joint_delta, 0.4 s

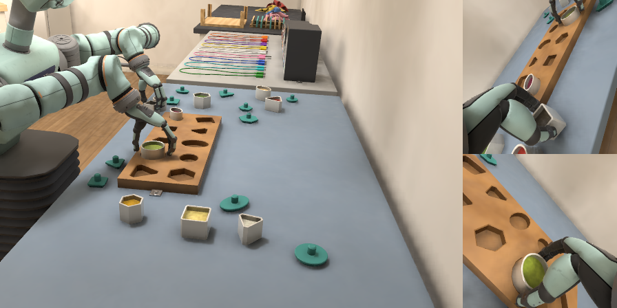R joints 92 85 -56 126 98 -93 95, 545 -228 40, 0 1 -100, 100 0 0, 67, tips 13 0 104, 18 79 105, 4 79 105. L joints 101 67 -58 137 100 -97 98, 465 84 38, 0 0 -100, -90 44 0, 29, tips 13 -18 104, 14 -60 105, 3 -59 105. Torso joints 99. Base. Camera 771 -1134 463, -4 91 -42, 100 7 5

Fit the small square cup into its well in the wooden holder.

R514561535460577510402499t500500500i500500500m500501500 L643405453371592420596485t502464485i503526491m501512496
